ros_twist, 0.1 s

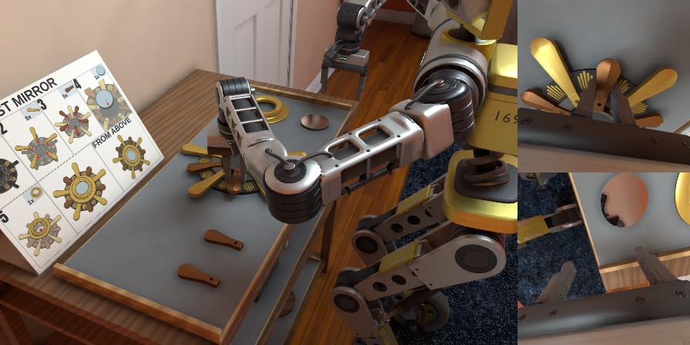R 315 -171 875, 0 0 -100, 100 -2 0, 90. L 437 246 829, 0 0 -100, 95 31 0, 23. Base. Camera 63 972 1457, 32 -73 -60, -91 -41 1

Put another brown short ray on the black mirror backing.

right_twist: {linear: {x: 0.000, y: 0.000, z: 0.000}, angular: {x: 0.00, y: 0.00, z: 0.00}}
right_gripper: {position: 0.090}
left_twist: {linear: {x: -0.001, y: 0.000, z: -0.029}, angular: {x: 0.00, y: 0.00, z: 0.00}}
left_gripper: {position: 0.000}
cmd_vel: {linear: {x: 0.000, y: 0.000}, angular: {z: 0.00}}
